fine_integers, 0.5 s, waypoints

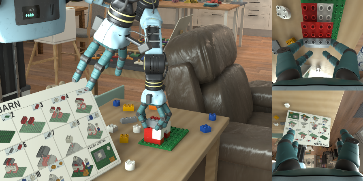R 530 -236 381, -39 -4 -92, 10 -99 -1, 112, tips 19 -66 131, 19 66 131, -19 66 131, -19 -66 131. L 434 204 81, 0 1 -100, 100 10 0, 58, tips 19 36 131, 19 -39 131, -19 -22 129, -19 22 129. Base. Camera 1071 -958 626, -50 81 -30, 85 52 1
53022,-23580,38072,30586,1623,-6231,11170,1858,-6586,13115,1857,6571,13121,-1857,6576,13119,-1857,-6574,13119,43436,20418,8087,-21063,-23252,-61,5833,1870,3562,13071,1857,-3891,13108,-1857,-2154,12934,-1857,2208,12936,0,0,0

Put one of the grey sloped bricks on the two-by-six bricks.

53111,-23519,38076,30576,1621,-6241,11170,1858,-6583,13116,1857,6568,13122,-1857,6568,13122,-1857,-6567,13122,43419,20435,7734,-21086,-23266,-18,4431,1870,3350,13095,1857,-3430,13101,-1857,-2746,13065,-1857,2781,13071,11,-1,-4
